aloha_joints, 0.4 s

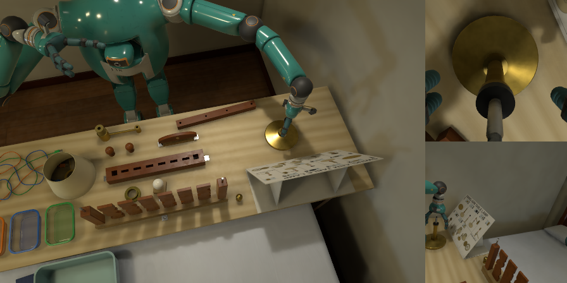R joints 74 55 -1 136 73 -67 109, 389 -53 545, 57 82 -7, 79 -52 32, 126, tips 0 -75 146, 12 74 147, -12 74 147. L joints 76 77 -66 45 -84 86 -49, 514 606 134, 1 1 -100, 82 -57 0, 104, tips 0 61 148, 12 -60 149, -12 -60 149. Torso joints 469. Base. Camera 1039 175 1217, -42 9 -90, 21 98 0
[1.332, 1.341, -1.161, 0.791, -1.468, 1.492, -0.854, 0.82, 0.000, 0.061, 0.148, 0.012, -0.060, 0.149, -0.012, -0.060, 0.149, 1.283, 0.961, -0.026, 2.381, 1.279, -1.169, 1.896, 1.00, 0.000, -0.075, 0.146, 0.012, 0.074, 0.147, -0.012, 0.074, 0.147, 0.469, 0.000, 0.000, 0.000]

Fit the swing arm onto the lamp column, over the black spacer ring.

[1.332, 1.341, -1.160, 0.791, -1.468, 1.492, -0.853, 1.00, 0.000, 0.074, 0.145, 0.012, -0.074, 0.146, -0.012, -0.074, 0.146, 1.283, 0.962, -0.025, 2.381, 1.279, -1.169, 1.896, 1.00, 0.000, -0.075, 0.146, 0.012, 0.074, 0.147, -0.012, 0.074, 0.147, 0.469, 0.000, 0.000, 0.000]
